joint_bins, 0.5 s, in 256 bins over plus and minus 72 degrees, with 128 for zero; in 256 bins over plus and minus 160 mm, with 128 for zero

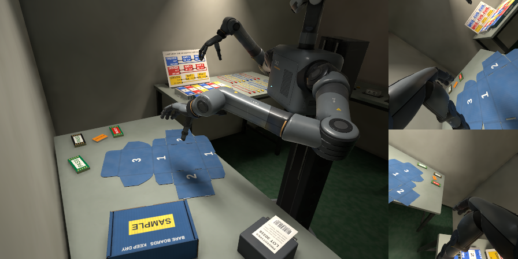R joints -29 61 66 132 86 -95 10, 344 -498 366, 0 0 -100, 100 0 0, 96, tips 17 -13 122, 29 106 123, 6 107 125, -18 107 121. L joints 33 69 -33 119 82 -39 -23, 594 143 233, 36 -19 -91, -37 87 -33, 96, tips 17 13 122, 29 -106 123, 6 -107 125, -18 -107 121. Torso joints 660. Base. Camera 643 953 644, -13 -88 -46, -99 13 3

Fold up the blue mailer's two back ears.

128 128 128 128 128 128 128 255 128 128 128 128 128 128 128 128 128 128 128 128 128 138 127 124 139 115 147 255 128 128 128 128 128 128 128 128 128 128 128 128 128 128 128 128
